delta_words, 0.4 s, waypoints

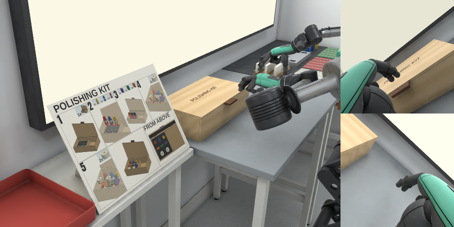R 439 522 1555, -15 98 9, -85 -18 49, 96, tips 15 -10 124, 24 104 125, 7 104 126, -10 40 66, -21 39 59. L 293 517 1263, -46 83 32, 67 56 -48, 76, tips 15 -1 125, 24 -93 126, 7 -93 126, -10 -40 66, -22 -39 59. Base. Camera 1439, 0 42 91, 100 0 0

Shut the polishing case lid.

R right 0 tipaway 0t500498500i500502500m500503500r500500500l500500500 L right 2 up 2 tipright 1 open 20t500514498i500487499m500486499r500500501l501500500 B500500500
